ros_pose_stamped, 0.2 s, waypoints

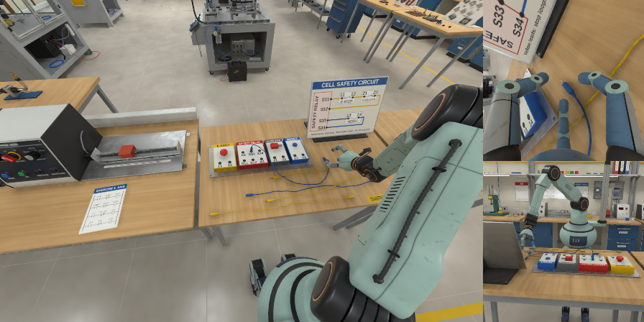R 475 -344 53, 74 -1 -67, -67 0 -74, 54, tips 0 -35 147, 30 17 146, -30 18 147. Base. Camera 45 200 715, 58 -8 -81, -14 -99 0
pose: {position: {x: 0.4747, y: -0.3437, z: 0.0527}, orientation: {x: -0.645, y: 0.647, z: -0.291, w: 0.285}}
gripper: {position: 0.0540}
thumb: {thumb_x: 0.0000, thumb_y: -0.0351, thumb_z: 0.1469}
index: {index_x: 0.0301, index_y: 0.0173, index_z: 0.1464}
middle: {middle_x: -0.0303, middle_y: 0.0179, middle_z: 0.1467}
base: {forward: 0.0000, left: 0.0000, turn_left: 0.000}

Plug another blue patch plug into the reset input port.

pose: {position: {x: 0.4758, y: -0.3428, z: 0.0517}, orientation: {x: -0.645, y: 0.646, z: -0.291, w: 0.285}}
gripper: {position: 0.0386}
thumb: {thumb_x: 0.0000, thumb_y: -0.0221, thumb_z: 0.1469}
index: {index_x: 0.0201, index_y: 0.0113, index_z: 0.1464}
middle: {middle_x: -0.0203, middle_y: 0.0119, middle_z: 0.1467}
base: {forward: -0.0002, left: 0.0003, turn_left: 0.000}
